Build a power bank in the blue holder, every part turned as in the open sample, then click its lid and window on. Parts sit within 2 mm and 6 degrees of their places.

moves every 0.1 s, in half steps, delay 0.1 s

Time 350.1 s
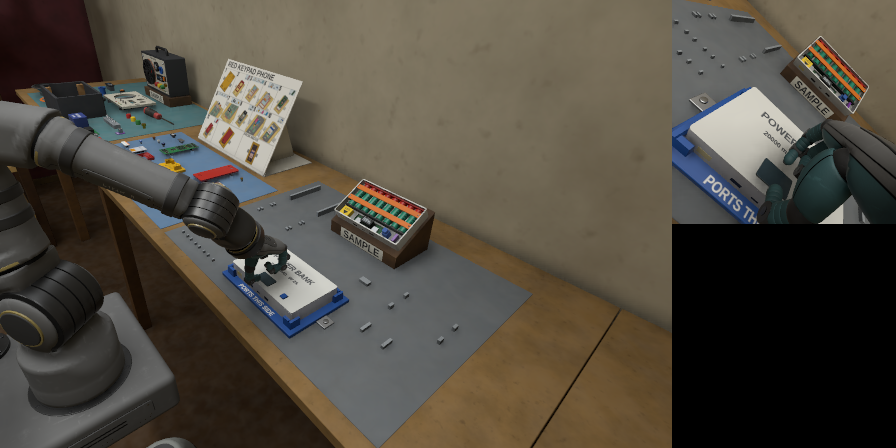C531 R475615394494600504573502568015t514520590i514559592m505536562e387541366

R501470502
hold
R502492499
hold
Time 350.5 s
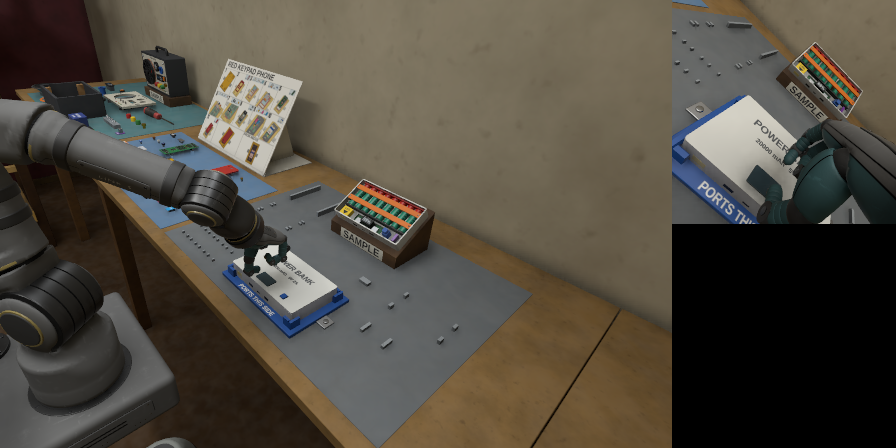C531 R475611394494600504573502568015t514520590i514559592m505536562e386542366

hold
hold
Rt503502501i500503502m500500501
Rt522513502i499518506m500499512
Rt537529496i501540503m498524538
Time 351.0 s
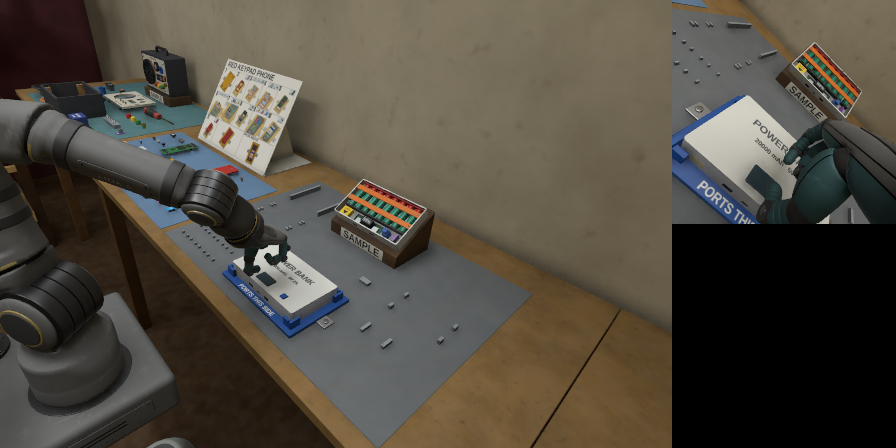C531 R475611394494600504573502568015t516521591i514560593m505536563e386542366

R501500502t538544484i503549494m498568537
Rt520550473i508543485m499586513
Rt497544473i507522488m501567490
Rt489528481i506509492m501531484
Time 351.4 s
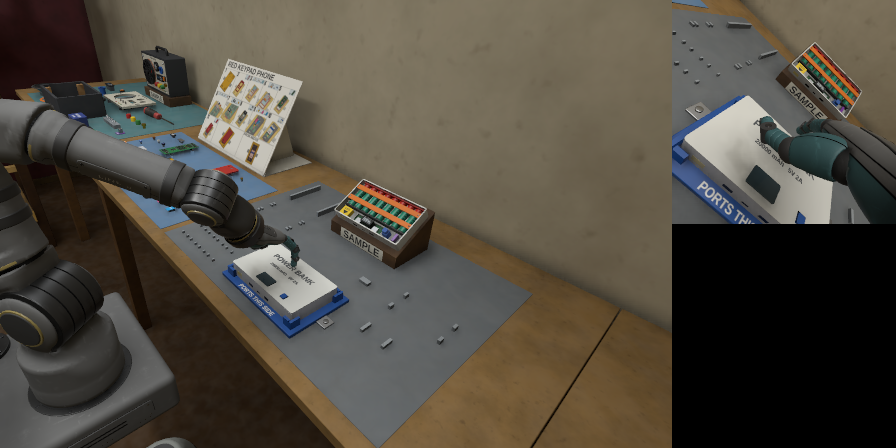C531 R475611394494600504573502568031t559568575i518615588m503607602e386542366

Rt491511493i502499501m500508494
Rt496496504i496482514m499484509
Rt495481511i492454524m499443512
Rt486470511i493433518m501419485
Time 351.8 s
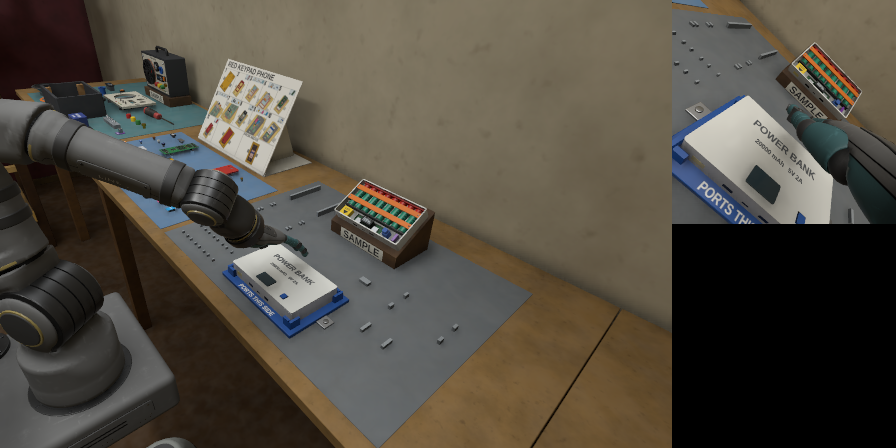C531 R475611394494600504573502568009t547580568i517601598m503602603e386542366

Rt476462502i497443507m502434462
Rt476468496i500467499m502468460
Rt483479496i501487498
Rt492491497i500496499
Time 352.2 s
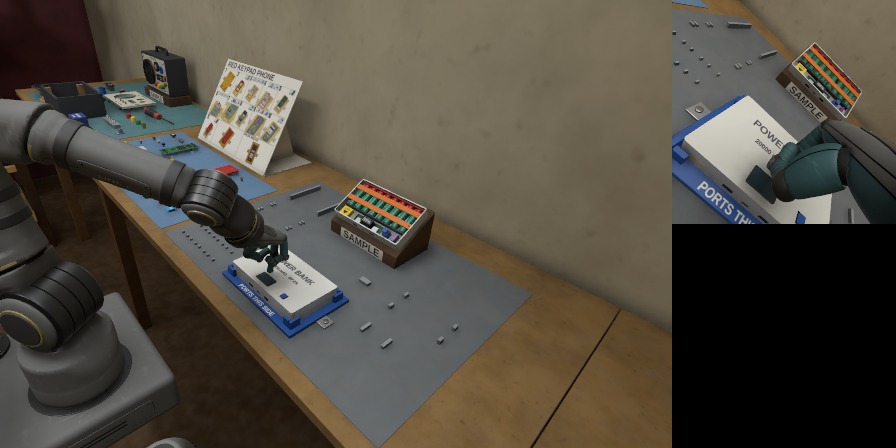C531 R475611394494600504573502568000t522542570i514546606m505537564e386542366

Rt496496498i500498500
R500500500497500497500i500497499
R500498500494498490500i500497499
R498504501493498488500t499499499i500497499
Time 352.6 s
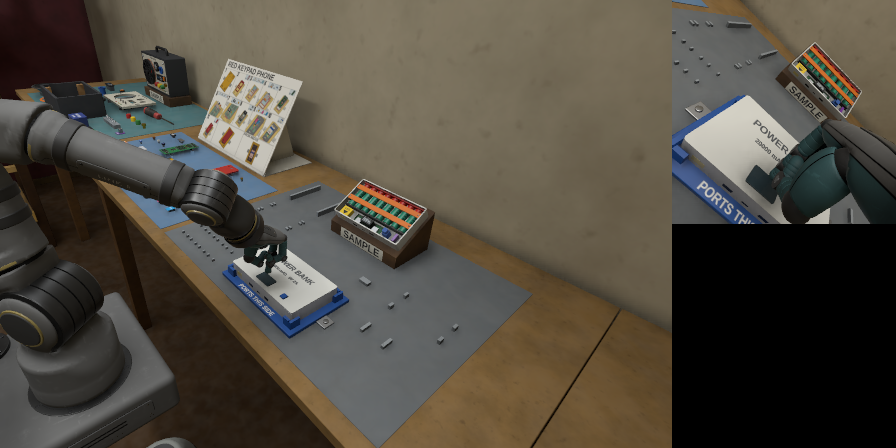C531 R475611394495600503573502568000t519538568i514543605m505536563e386542366

R498514501495498491500
R500524500
R503524500
R503522500
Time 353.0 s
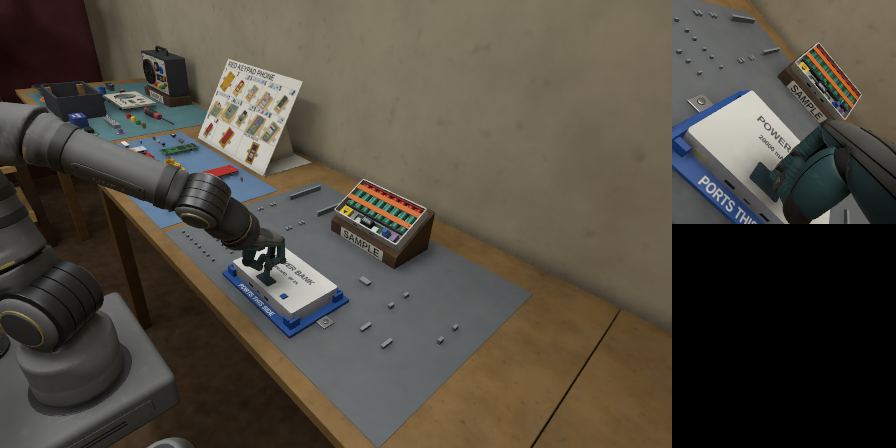C531 R475614394500600500573500569000t518538567i515540604m505536563e384542366

R502520499i500499500
R499524498
R499526498
R499528498i499503501
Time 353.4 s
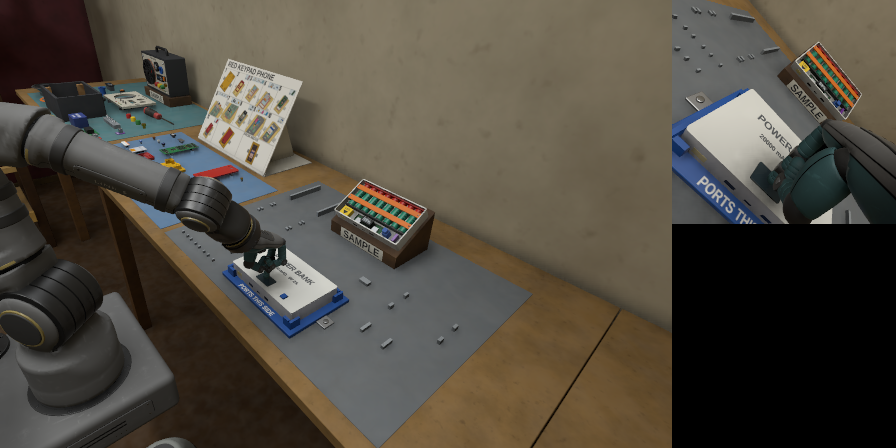C531 R475614394501600501573499568000t518537567i515537604m505536563e385542366

hold
R497520497
R497510497
R497498497i499504501e495502510
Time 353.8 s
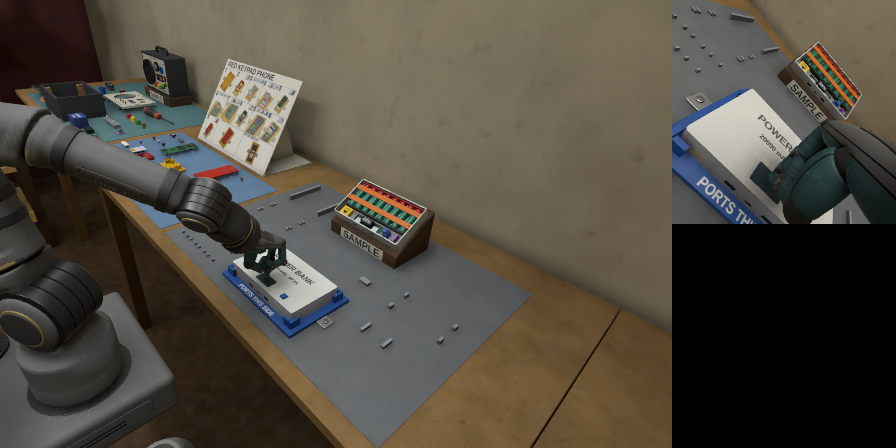C531 R475614394501600501573499568000t518537567i515538604m505536563e385542365

R499484498i499505502
R502470499
R502460499i500503501
R502466499i500501500
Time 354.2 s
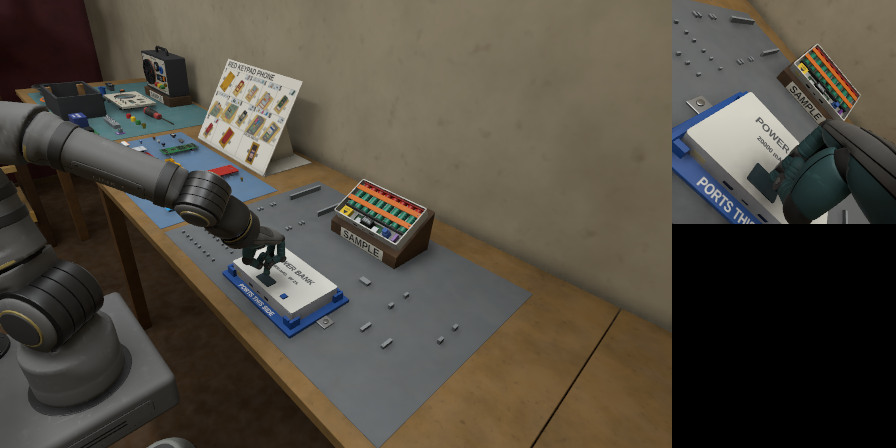C531 R475610394500600500573500569000t518537567i514541605m505536563e383542367

Ri500499500
hold
hold
hold
Rt500500502i500503501
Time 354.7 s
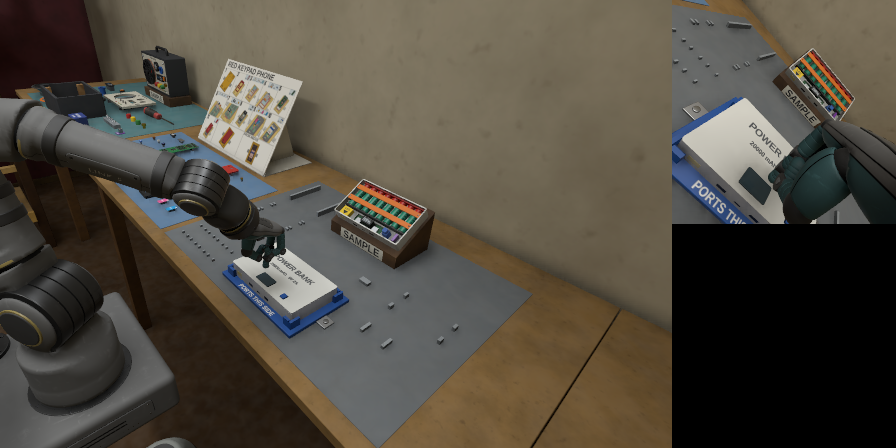C531 R474608394500600500573500569000t518537567i514540605m505536563e382543367

Rt499498515i499515503m500501509
Rt497484532i500532503m499508526
Rt496464534i502540500m498532539
Rt496456522i504537497m499550533
Rt498468507m500540517
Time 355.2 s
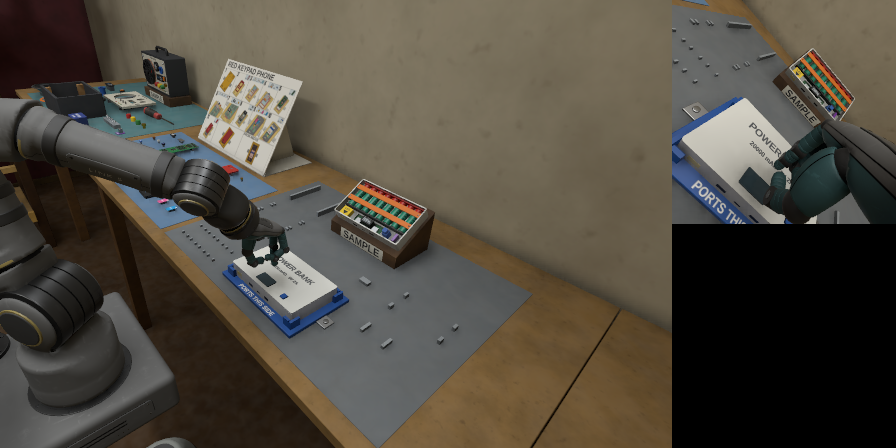C531 R475608394500600500573500569018t515525597i514566608m504544589e382543367

Rt499482498m500524502
Rm500511499
hold
R504494502
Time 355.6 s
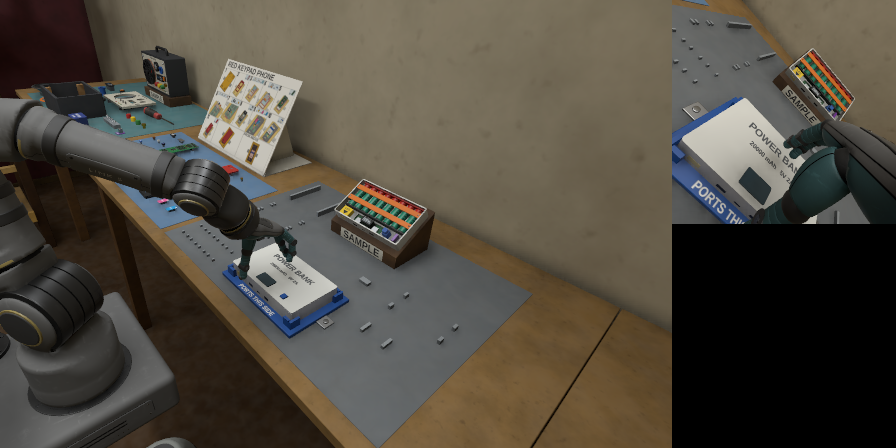C531 R475608394500600500573500569081t513491603i518589604m503587605e382543367

R512470511t500499500
R520446517
R525428523
R525430523
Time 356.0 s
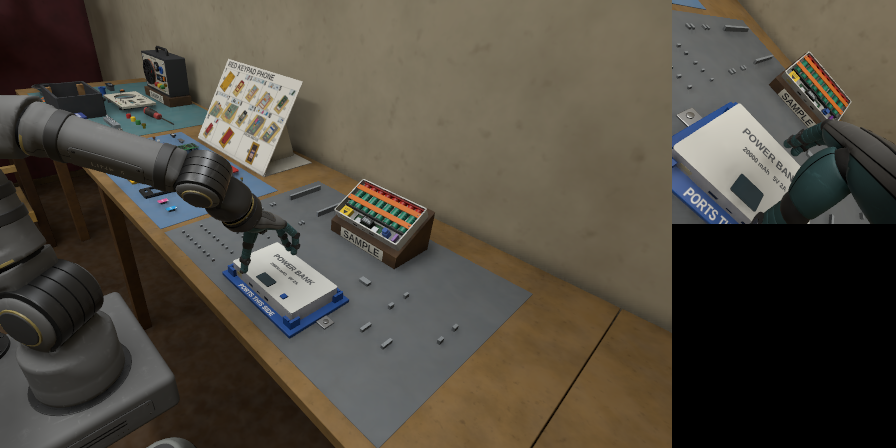C531 R477602396500600500573500569081t513490603i518589604m503589605e383542367

R519452516
hold
hold
hold
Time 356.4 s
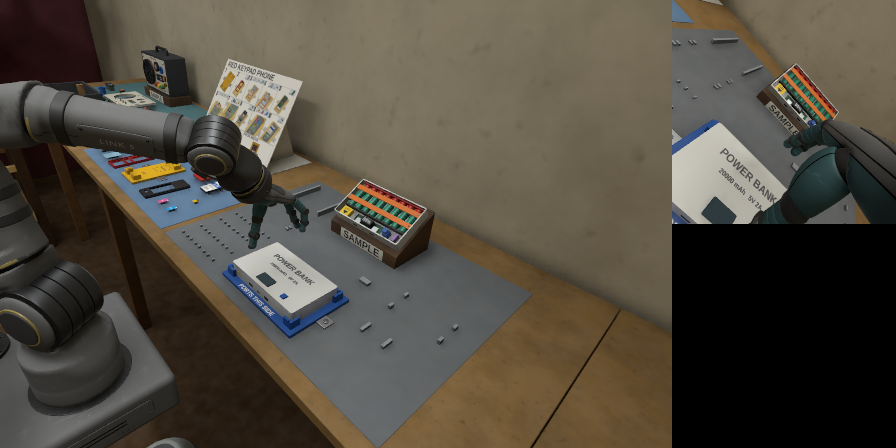C531 R479594398500600500573500569081t513490603i518589604m503589605e385542367

hold
hold
hold
hold
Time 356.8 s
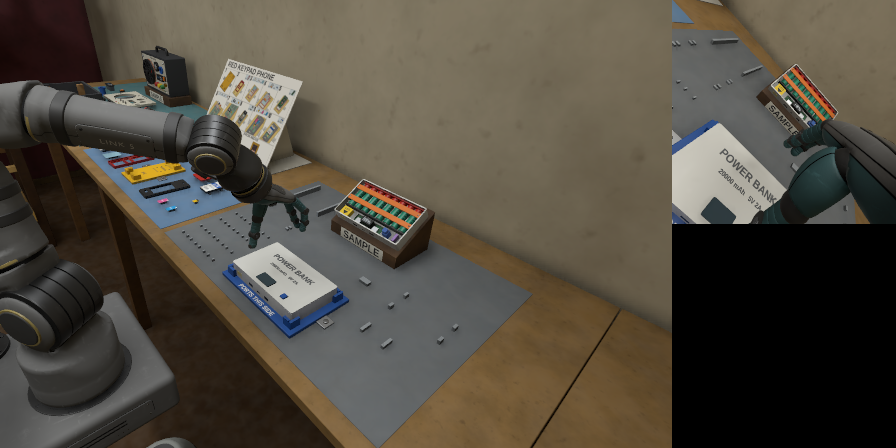C531 R479594398500600500573500569081t513490603i518589604m503589605e385542367

hold
hold
hold
hold
